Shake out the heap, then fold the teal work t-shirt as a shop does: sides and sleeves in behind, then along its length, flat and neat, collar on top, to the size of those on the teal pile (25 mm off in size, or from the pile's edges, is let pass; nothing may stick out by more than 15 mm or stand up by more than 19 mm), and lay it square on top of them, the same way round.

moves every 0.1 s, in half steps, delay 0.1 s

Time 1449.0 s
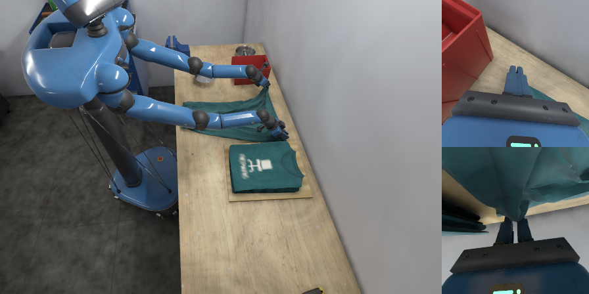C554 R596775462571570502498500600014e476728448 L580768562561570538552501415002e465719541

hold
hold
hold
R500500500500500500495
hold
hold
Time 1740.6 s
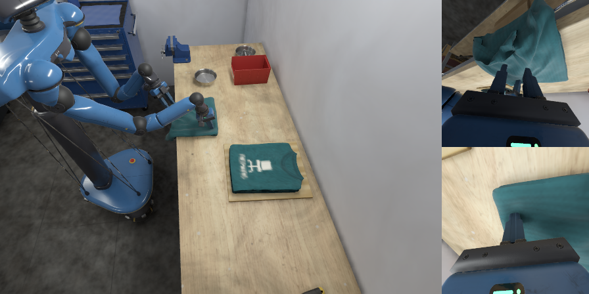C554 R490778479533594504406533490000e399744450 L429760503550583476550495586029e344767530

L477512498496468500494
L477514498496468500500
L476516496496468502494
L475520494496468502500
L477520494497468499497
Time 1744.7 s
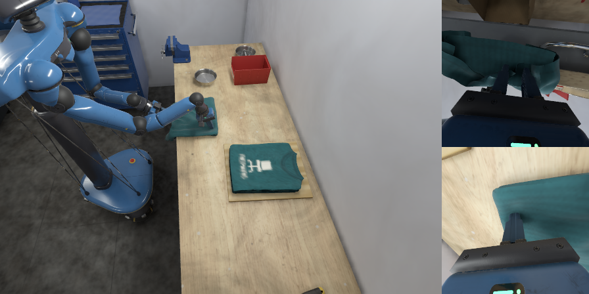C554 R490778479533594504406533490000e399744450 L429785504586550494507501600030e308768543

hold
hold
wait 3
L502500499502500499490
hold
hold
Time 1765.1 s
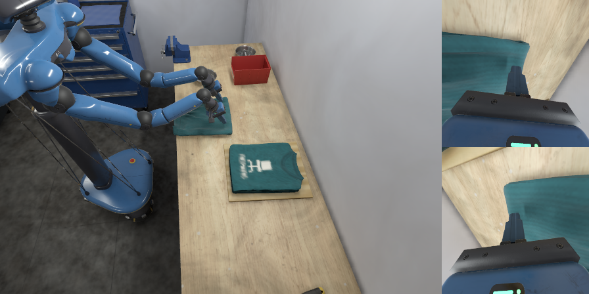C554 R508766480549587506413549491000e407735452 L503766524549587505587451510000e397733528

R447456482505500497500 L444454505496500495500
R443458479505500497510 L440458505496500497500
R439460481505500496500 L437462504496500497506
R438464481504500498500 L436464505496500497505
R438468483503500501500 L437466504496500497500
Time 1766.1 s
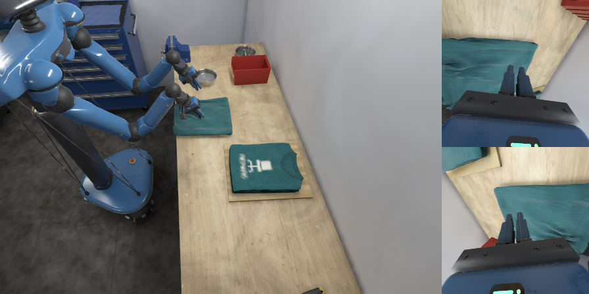C554 R476746471553584513416554495010e391752446 L470746526554584500584447514011e380750531

R488498497501500502500
R498500501
hold
hold
hold
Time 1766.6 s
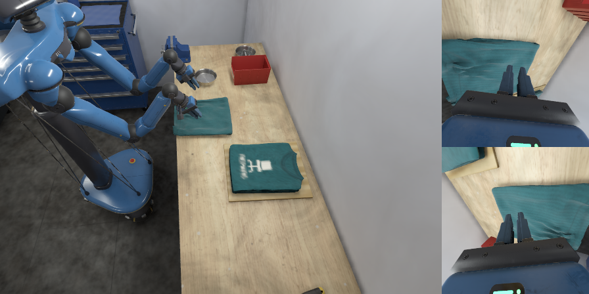C554 R474746470552584513415553495013e390753445 L468745526553585499584447514014e379751531

hold
hold
R496500495 L493504499496494500500
R489500492501500497500 L485508496492486502500
R483502488502502495500 L475512494488478503500
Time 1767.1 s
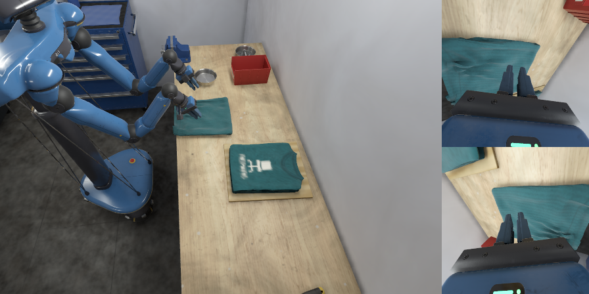C554 R473745470552584513415553495013e390753445 L467746526553585499583448518014e379752531

R479502484502502495500 L470514493484470503500
R478502482502502495500 L470516493484468503500
R480504481504502494500 L470518493484468503500
R482504482503502492500 L472518493482468504500
R480504483501502493500 L474518493482468504500
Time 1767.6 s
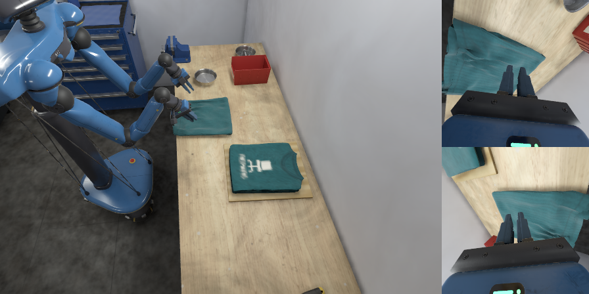C554 R468746465557581514419558498013e383757442 L459750524551586501576455548014e373755530

R480506483502502495500 L477518494484468503500
R481506480504502494500 L478518495484470503500
R481506480504502494500 L479516494484470503500
R481506480502502495500 L481516494484468503500
R484506481504502494500 L484516494484468503500
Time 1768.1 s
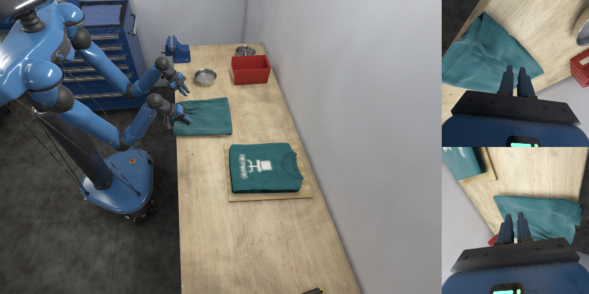C554 R462748460562577515422563501013e375762438 L453755522547588502558467575014e368758529

R485506483504502494500 L484514494484468503500
R485506483505502496500 L484512494483468506500
R488504484506502495500 L485512496483468506500
R487508482504502494500 L487512495484468503500
R487508482504502494500 L488512495484468503500
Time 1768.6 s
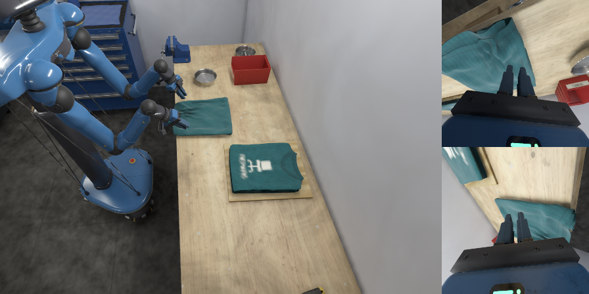C554 R459750455567572517426567506013e367765434 L449759521543590502532483593014e365760529

R487508482505502496500 L488512495485468505500
R488510479505502496500 L489514496485468505500
R486512476505502493500 L491518495484468503500
R483512475505502493500 L492520497486470503500
R480512472506502495500 L492522497487474504500
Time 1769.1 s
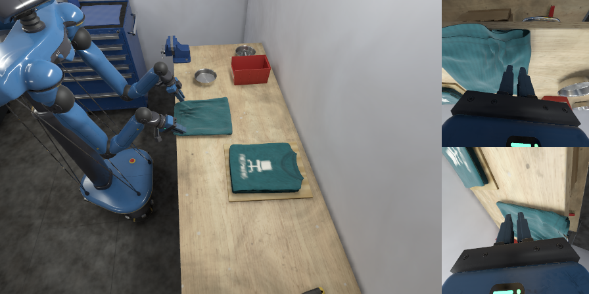C554 R455753449571568519430571510013e357768431 L446763519539592501502498600014e363761529

R478516468505502493500 L492528497488478503500
R474520461508504489500 L496544500494486501500
R472524456510506488500 L496558500
R477520467507504492500 L497550499
R487512482502502495500 L497536499
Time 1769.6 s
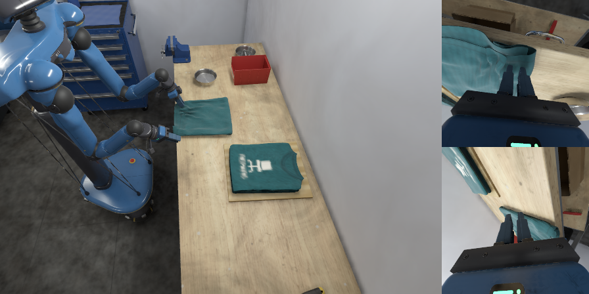C554 R448758439577560521436575518013e340770428 L444775519537593500489505599014e357764530

R495506494 L500520500500500500497
R499502498
hold
L500502500500500500496
L500502500500500500490
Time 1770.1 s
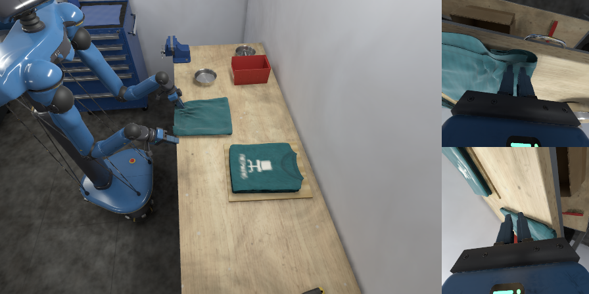C554 R447759438578559521438576518013e336770429 L444778519538593500488505599010e354764530

L500502500500502500503
hold
hold
hold
hold
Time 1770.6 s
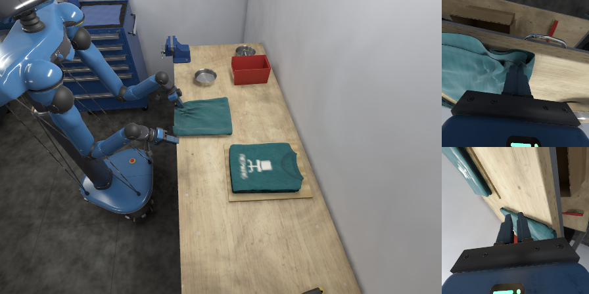C554 R447759438578559521438576518013e336770429 L444778519538592500489505599011e354765530

hold
hold
L500500500
hold
hold
hold
L501500502500500500509
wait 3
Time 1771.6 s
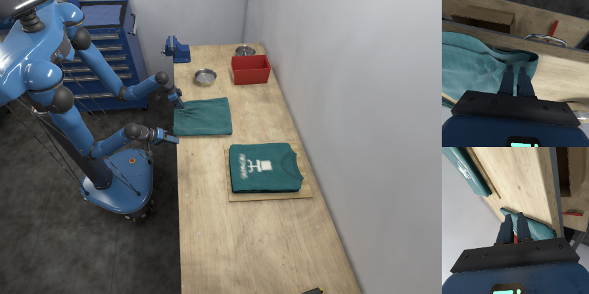C554 R447759438578559521438576518013e336770429 L444778519538592500489505599020e354765530

L500502500500500500509
L500502496
L499502494501500502510
L500502491
L502502490500500500509
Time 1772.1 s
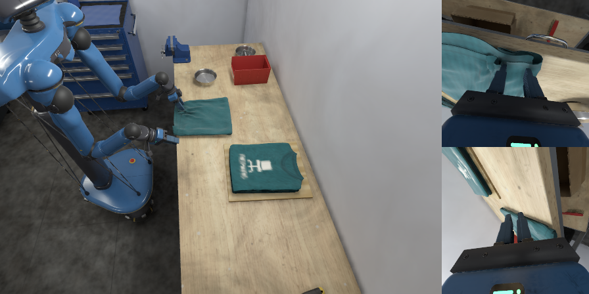C554 R447759438578559521438576518013e336770429 L444778518538593500489505599040e355764530

L502502490
L500502491500500500509
L499502489
L500502491499500503509
L502502490
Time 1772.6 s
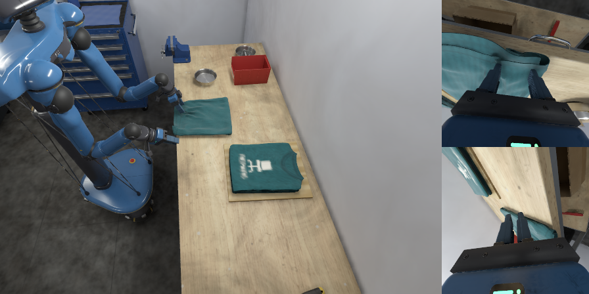C554 R447759438578559521438576518013e336770429 L445778515538592500489504599058e355764529

L502502490500500500510
L501502488
L500502491500500500509
L500500491
L502502490498500501509
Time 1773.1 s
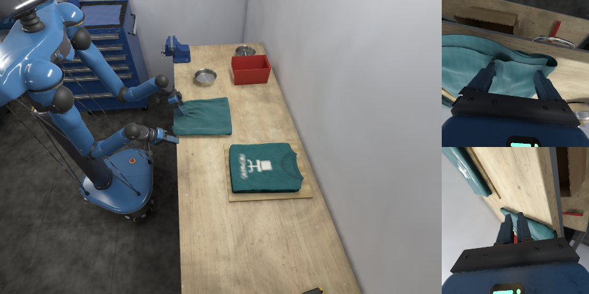C554 R447759438578559521438576518013e336770429 L445778512538593500489504599085e356764528

L501502488
L500500491
L502502490
L502502490
hold
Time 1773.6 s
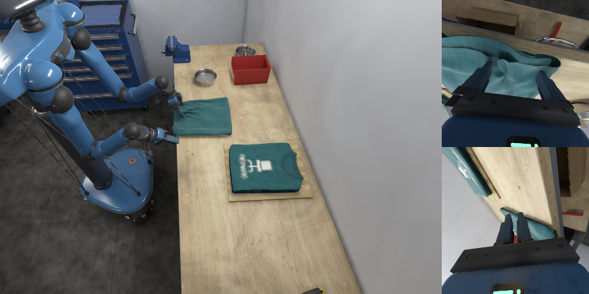C554 R447759438578559521438576518013e336770429 L445778510538593500489504599094e356763527

hold
hold
L499490498
L499478498
L502472499
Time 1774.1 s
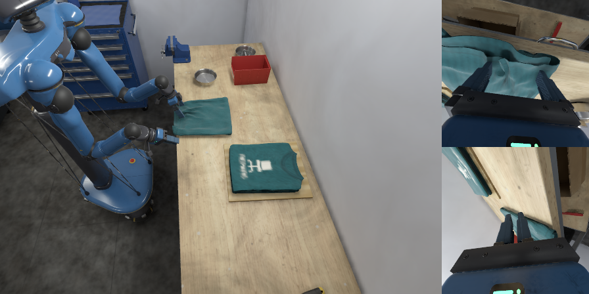C554 R447759438578559521438576518013e336770429 L445776509537593500489504599094e357763527

L501472497500500500462
L501478488509500500500
L503488479514498502460
L504500476510498502500
L502508481504500500460
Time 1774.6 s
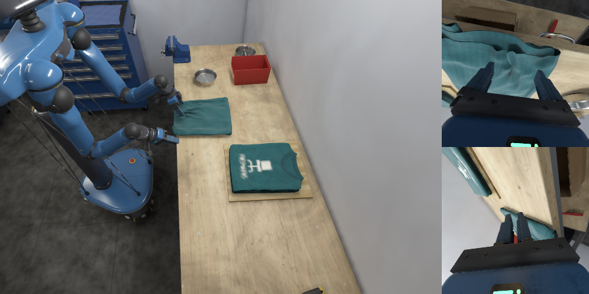C554 R447759438578559521438576518013e336770429 L446771505537593507488498599072e361761523

L500514491502500499468
L500516500500500500500
L501516502
L500514500
L500514500
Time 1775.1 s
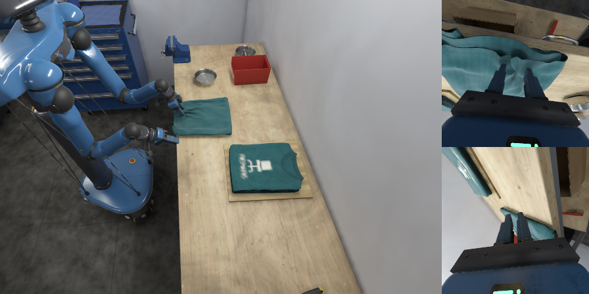C554 R447759438578559521438576518013e336770429 L446775504537593507488497599040e360761523

L500514500
L500514500
L500512500
hold
L498502501
